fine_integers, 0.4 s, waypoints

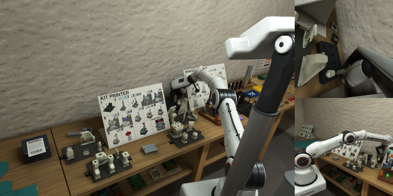R 905 -39 69, 34 -8 -94, 35 94 5, 8, tips 22 46 176, 22 85 178, 10 64 89, -15 61 79, -31 60 73. Base. Camera -382 518 853, 83 -22 -51, -22 -97 6
90492,-3875,6915,5055,27355,-221,768,2168,4585,17602,2239,8548,17783,965,6418,8917,-1466,6123,7945,-3135,5951,7251,0,0,0

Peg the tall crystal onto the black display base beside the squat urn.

90523,-3758,6726,5063,27352,-213,0,2250,6222,17103,2500,6966,17215,959,6425,8916,-1500,6173,7902,-3031,5867,7251,-59,-17,0
